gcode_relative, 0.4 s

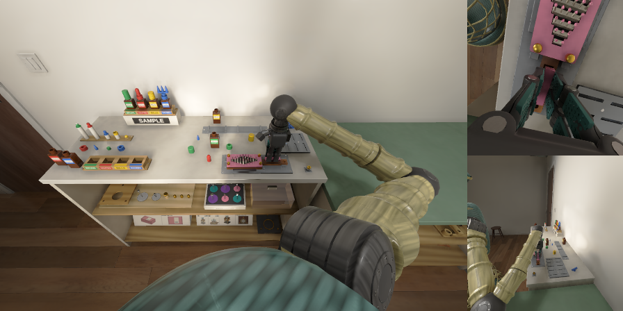R 399 -532 50, 1 1 -100, 75 -66 0, 15. Base. Head -42 45. Camera 111 -55 593, 52 -47 -71, -67 -75 0

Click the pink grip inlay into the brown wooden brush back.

G91 G1 X-0.5 Y1.9 Z-6.9 A0.0 B0.0 C0.0 S6.4
